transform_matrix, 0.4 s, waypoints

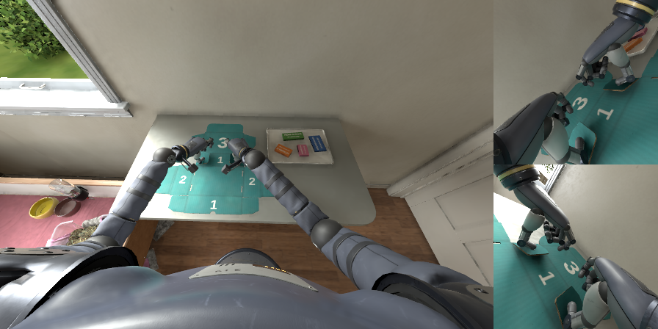R 574 111 877, 29 21 -93, 78 52 36, 31, tips 16 14 107, 16 78 107, 6 43 74, -10 40 66, -21 39 60. L 568 223 877, 31 -17 -93, -83 44 -36, 32, tips 16 -14 107, 16 -78 107, 6 -44 75, -10 -40 66, -22 -39 60. Base. Head 5 56. Camera 120 6 1482, 55 5 -83, 8 -100 0
right matrix: -0.560 0.775 0.293 0.574 0.829 0.520 0.207 0.111 0.008 0.359 -0.933 0.877; gripper: 0.031; thumb: 0.016 0.014 0.107; index: 0.016 0.078 0.107; middle: 0.006 0.043 0.074; ring: -0.010 0.040 0.066; little: -0.021 0.039 0.060
left matrix: -0.467 -0.827 0.312 0.568 -0.884 0.435 -0.170 0.223 0.005 -0.355 -0.935 0.877; gripper: 0.032; thumb: 0.016 -0.014 0.107; index: 0.016 -0.078 0.107; middle: 0.006 -0.044 0.075; ring: -0.010 -0.040 0.066; little: -0.022 -0.039 0.060
base: 0.000 0.000 0.000
head: 0.084 0.984

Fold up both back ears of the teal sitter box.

right matrix: -0.676 0.706 0.211 0.539 0.737 0.649 0.190 0.103 -0.003 0.284 -0.959 0.933; thumb: 0.016 0.015 0.107; index: 0.015 0.078 0.107; ring: -0.010 0.041 0.067
left matrix: -0.591 -0.773 0.228 0.533 -0.806 0.568 -0.164 0.227 -0.003 -0.281 -0.960 0.933; gripper: 0.031; thumb: 0.015 -0.015 0.107; index: 0.015 -0.078 0.108; ring: -0.010 -0.040 0.065; little: -0.021 -0.039 0.060
head: 0.085 0.983
